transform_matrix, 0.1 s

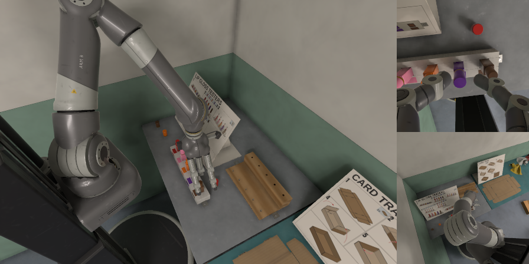R 373 -115 132, -2 -5 -100, -47 -88 6, 34, tips 0 -30 176, 30 123 158, 0 27 178, -30 124 158. Base. Camera 47 -483 831, 47 51 -72, 71 -70 -3
matrix: 0.883 -0.469 -0.024 0.373 -0.470 -0.881 -0.055 -0.115 0.004 0.060 -0.998 0.132; gripper: 0.034; thumb: 0.000 -0.030 0.176; index: 0.030 0.123 0.158; middle: 0.000 0.027 0.178; ring: -0.030 0.124 0.158
base: 0.000 0.000 0.000

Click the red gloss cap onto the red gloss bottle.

matrix: 0.939 -0.344 -0.025 0.393 -0.345 -0.937 -0.057 -0.138 -0.004 0.062 -0.998 0.119; index: 0.030 0.124 0.156; ring: -0.030 0.124 0.157
